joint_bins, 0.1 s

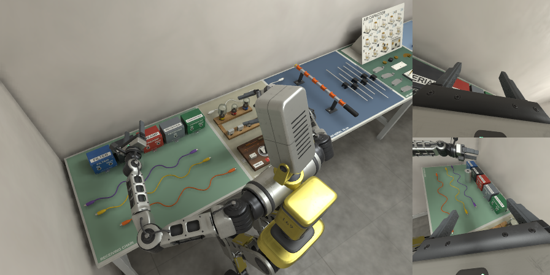R joints 54 42 -12 140 -102 89 2, 375 -110 303, 59 66 -47, 81 -47 35, 110. L joints 61 63 -59 88 -44 13 -20, 640 290 226, 85 -52 -4, -38 -68 63, 86. Torso joints 330. Base. Camera -154 532 1156, 47 -39 -79, -63 -78 1

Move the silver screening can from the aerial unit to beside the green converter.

128 128 128 128 128 128 128 255 135 128 126 116 123 147 123 199 128 128 128 128
